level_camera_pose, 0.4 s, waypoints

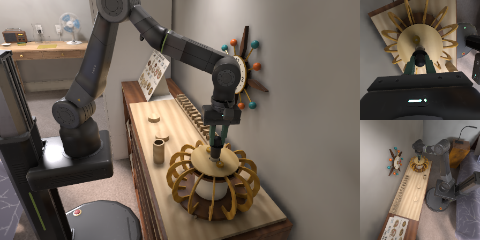R 136 415 601, 0 100 0, -99 0 -10, 25. Base. Camera 655, 2 49 87, 100 -4 0
R534604400500600500401500490025 B500500500

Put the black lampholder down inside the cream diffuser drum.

R534606400500600500401500490000
